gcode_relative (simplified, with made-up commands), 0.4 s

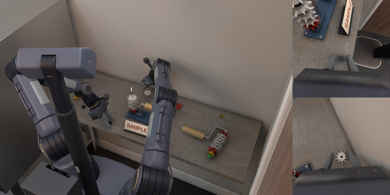R 681 142 58, 16 47 -87, 95 -31 0, 50. L 399 214 16, 8 -50 -86, -99 -16 0, 35. Base. Camera -430 -478 1192, 63 36 -69, 46 -89 -4

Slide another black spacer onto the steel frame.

T2 G91 G1 X0.2 Y0.1 Z-0.4 A0.0 B0.0 C0.0 S0.5
